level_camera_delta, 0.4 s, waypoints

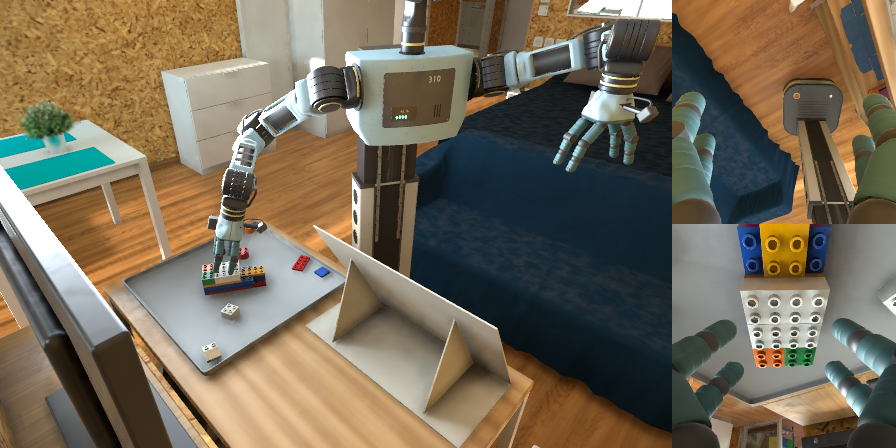R -306 652 894, -29 95 -10, 24 -3 -97, 67, tips 19 -41 127, 19 42 128, -19 41 126, -19 -41 126. L 513 341 798, 0 100 0, -97 0 -23, 112, tips 19 66 131, 19 -66 131, -19 -66 131, -19 66 131. Base. Camera 733, -1 52 85, 100 2 0

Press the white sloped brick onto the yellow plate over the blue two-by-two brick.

R500488494500495500477t500514485i500485484m500486485r500514485 L500500500500500500500 B500500500
